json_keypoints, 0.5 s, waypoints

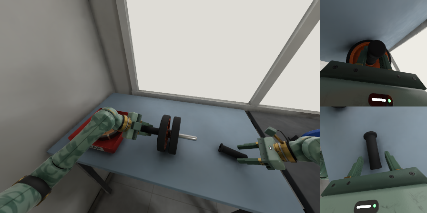R 483 -296 37, 22 64 -73, 94 -33 0, 62. L 508 128 78, 40 -66 -64, 83 -4 56, 31. Base. Head 10 38. Camera 180 15 496, 77 14 -62, 17 -98 0
{"right": {"points": [455.9, -373.6, 124.9, 443.9, -282.9, 37.1, 521.4, -310.1, 36.8]}, "left": {"points": [460.5, 206.9, 155.1, 529.4, 127.1, 92.4, 486.6, 129.2, 63.8]}, "base": [0.0, 0.0, 0.000], "head": [0.176, 0.665]}

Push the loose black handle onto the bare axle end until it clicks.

{"right": {"points": [459.9, -356.5, 106.6, 468.9, -272.5, 19.0, 506.6, -286.1, 19.0]}, "left": {"points": [460.0, 207.2, 154.6, 515.8, 128.0, 83.1, 499.2, 128.8, 72.0]}, "base": [0.0, -0.1, 0.000]}
